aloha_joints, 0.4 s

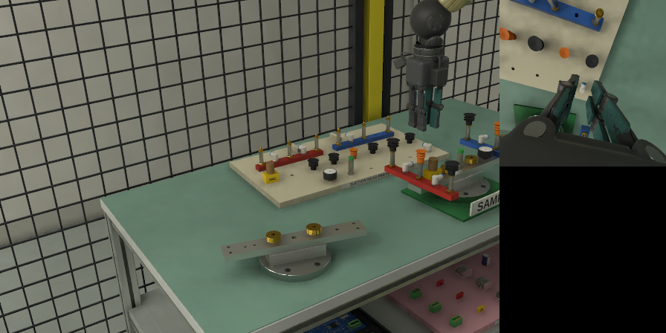R joints 136 34 14 110 -56 -42 65, 695 -341 90, 0 1 -100, -51 -86 -1, 25. Torso joints 642. Base. Camera 299 936 570, 53 -75 -41, -83 -55 -7
[2.381, 0.600, 0.250, 1.912, -0.986, -0.741, 1.132, 0.22, 0.642, 0.000, 0.000, 0.000]

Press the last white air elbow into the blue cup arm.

[2.375, 0.598, 0.242, 1.919, -0.990, -0.732, 1.135, 0.22, 0.642, 0.000, 0.000, 0.000]
